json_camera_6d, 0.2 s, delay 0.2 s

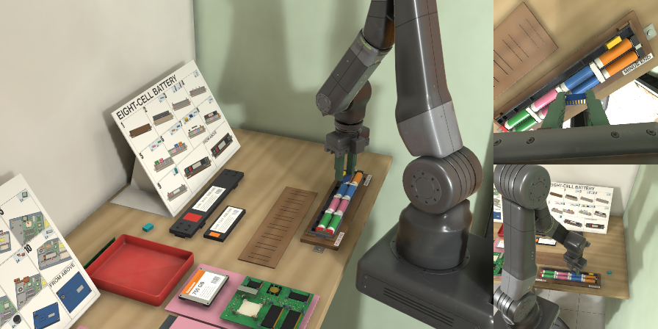R 251 22 1511, 1 87 49, 81 -30 51, 29. Base. Camera 842, -1 -87 -49
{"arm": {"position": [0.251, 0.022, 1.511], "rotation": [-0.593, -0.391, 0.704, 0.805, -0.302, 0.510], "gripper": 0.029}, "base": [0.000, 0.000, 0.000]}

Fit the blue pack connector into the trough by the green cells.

{"arm": {"position": [0.196, 0.068, 1.442], "rotation": [-0.841, -0.259, 0.475, 0.541, -0.410, 0.735], "gripper": 0.020}, "base": [0.000, 0.000, 0.000]}
